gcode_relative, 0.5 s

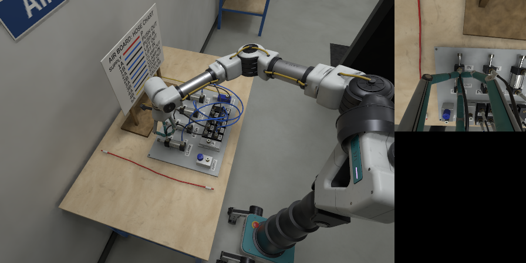R 656 -183 952, 0 0 -100, -46 -89 0, 5, tips 0 -10 200, 7 4 200, -8 4 200. Base. Camera 330 331 1841, 18 -53 -83, -95 -31 -1

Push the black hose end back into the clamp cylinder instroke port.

G91 G1 X1.1 Y2.4 Z-3.1 A0.0 B0.0 C0.0 S0.0
M100 (thumb) 0.0 3.2 -0.6
M100 (index) -2.6 -1.6 -1.3
M100 (middle) 3.7 -2.1 -1.7
